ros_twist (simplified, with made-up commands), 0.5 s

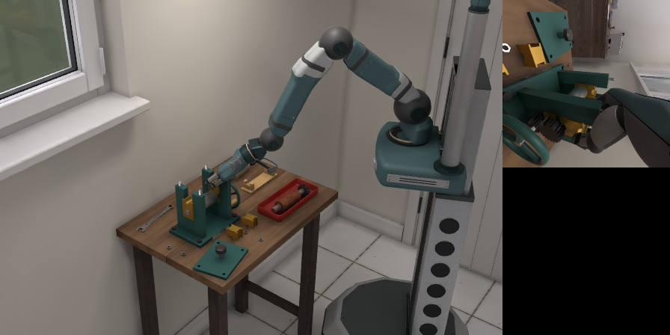R 654 195 145, 67 -32 -67, 43 90 0, 22, tips 16 27 124, 24 64 126, 6 64 125. Base. Camera 168 1896 1266, 18 -84 -52, -98 -21 0

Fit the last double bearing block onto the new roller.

twist: {linear: {x: -0.001, y: 0.001, z: -0.019}, angular: {x: 0.01, y: -0.01, z: 0.00}}
gripper: {position: 0.007}
thumb: {thumb_x: 0.000, thumb_y: 0.000, thumb_z: 0.000}
index: {index_x: -0.001, index_y: -0.003, index_z: -0.002}
middle: {middle_x: -0.001, middle_y: 0.002, middle_z: 0.002}
cmd_vel: {linear: {x: 0.000, y: 0.000}, angular: {z: 0.000}}
